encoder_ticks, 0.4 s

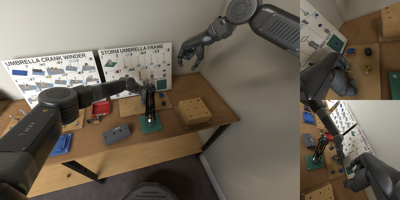R joints 107 42 -86 85 109 -68 -17, 549 -143 318, 0 0 -100, 51 86 0, 20, tips 15 22 124, 15 71 126, 7 44 74, -10 40 66, -21 39 59. L joints 80 14 -103 50 111 -31 -14, 630 15 6, -11 -18 -98, -76 65 -3, 23, tips 17 -20 107, 17 -72 108, 6 -44 68, -10 -41 61, -21 -40 55. Torso joints 256. Base. Head 1 44. Camera 112 1 593, 67 1 -74, 2 -100 0
3266,2528,1068,3011,3285,1279,1857,20,15,22,124,15,71,126,7,44,74,-10,40,66,-21,39,59,2960,2210,879,2620,3312,1691,1894,23,17,-20,107,17,-72,108,6,-44,68,-10,-41,61,-21,-40,55,256,0,0,2048,2061,2547

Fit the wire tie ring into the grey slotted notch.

3267,2529,1068,3012,3285,1279,1858,20,15,22,124,15,72,126,7,44,74,-10,40,66,-22,39,59,2972,2220,875,2640,3306,1690,1913,19,17,-23,106,17,-69,107,6,-44,68,-10,-41,61,-21,-40,54,256,0,0,2048,2059,2547
